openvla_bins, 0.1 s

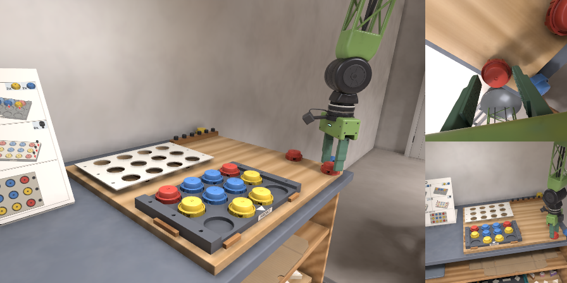R 326 67 776, -5 96 27, -13 -28 95, 54. Base. Camera 301, 5 -96 -28

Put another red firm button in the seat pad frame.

128 128 128 128 128 128 65 128 128 128
